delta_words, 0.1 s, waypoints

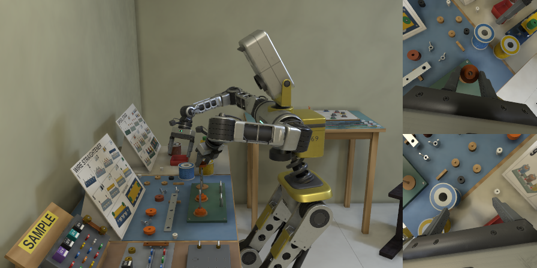R -123 636 1865, -22 91 -36, -85 0 52, 100. L -10 605 1641, -36 82 45, 78 0 62, 40. Base. Camera 733, -1 28 96, 100 2 0

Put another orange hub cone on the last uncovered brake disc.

R right 0 cw 1 L down 12 tipaway 0 close 9 B500500500
